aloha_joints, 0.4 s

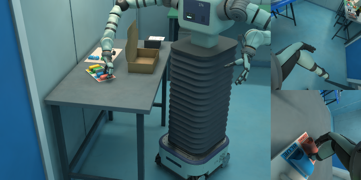R joints 62 67 -99 80 -40 18 68, 505 -338 26, 36 -17 -92, 22 97 -9, 32, tips 12 18 105, 17 63 105, 3 62 105. L joints -30 66 28 134 71 -73 143, 358 423 237, 59 -52 -61, -31 -85 43, 81, tips 13 10 103, 18 -89 104, 3 -89 105. Torso joints 318. Base. Camera 1573 1087 876, -60 -65 -47, -73 69 -2
[-0.523, 1.158, 0.480, 2.344, 1.242, -1.282, 2.495, 1.00, 0.013, 0.010, 0.103, 0.018, -0.089, 0.104, 0.003, -0.089, 0.105, 1.087, 1.173, -1.726, 1.404, -0.693, 0.321, 1.186, 0.40, 0.012, 0.018, 0.105, 0.017, 0.063, 0.105, 0.003, 0.062, 0.105, 0.318, 0.000, 0.000, 0.000]

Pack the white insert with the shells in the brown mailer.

[-0.524, 1.157, 0.481, 2.344, 1.243, -1.282, 2.494, 1.00, 0.013, 0.010, 0.103, 0.018, -0.089, 0.104, 0.003, -0.089, 0.105, 1.127, 1.200, -1.755, 1.441, -0.698, 0.318, 1.214, 0.30, 0.012, 0.022, 0.105, 0.017, 0.057, 0.105, 0.003, 0.058, 0.105, 0.318, 0.000, 0.000, 0.000]
